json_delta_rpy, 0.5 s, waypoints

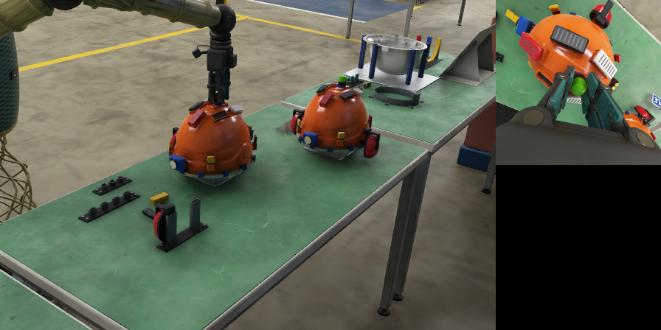R 869 -113 265, 0 -1 -100, 34 94 0, 24. Base. Camera 950 -1878 875, 1 90 -43, 100 1 5

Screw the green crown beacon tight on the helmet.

{"arm": {"position": {"x": 1.2, "y": 0.4, "z": -2.4}, "rotation": {"roll": 0.0, "pitch": 0.1, "yaw": -58.5}, "grip": 0.00}}
